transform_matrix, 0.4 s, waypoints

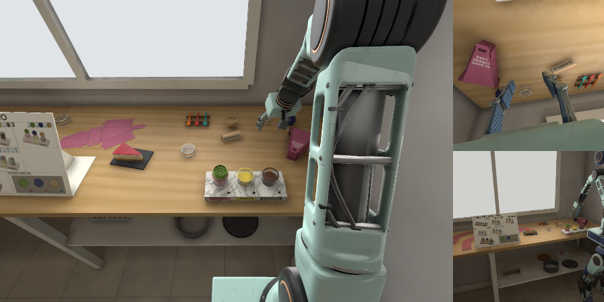R 622 -34 998, 39 7 -92, -15 99 1, 72. Base. Camera -1 135 1534, 67 0 -74, 0 -100 0
matrix: -0.907 -0.152 0.392 0.622 -0.136 0.988 0.067 -0.034 -0.397 0.008 -0.918 0.998; gripper: 0.072
base: 0.000 0.000 0.000

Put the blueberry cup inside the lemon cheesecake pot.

matrix: -0.909 0.098 0.405 0.730 0.092 0.995 -0.034 -0.139 -0.407 0.006 -0.914 0.991
